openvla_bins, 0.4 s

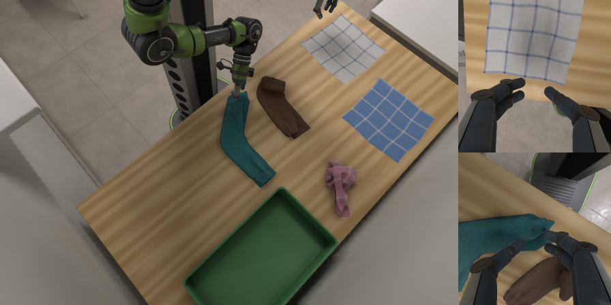R 36 -232 1052, -2 40 92, 22 -89 39, 30, tips 0 -24 145, 12 23 146, -12 23 147. L 374 -553 1093, 18 41 89, -73 67 -16, 30, tips 0 24 145, 12 -23 146, -12 -23 146. Base. Camera 1750, 1 -33 -94

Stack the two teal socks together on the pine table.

128 131 136 128 127 126 60 128 128 128 128 128 128 128 128 128 128 128 128 128 128 128 61 128 128 128 128 128 128 128 128 128 128 128 128
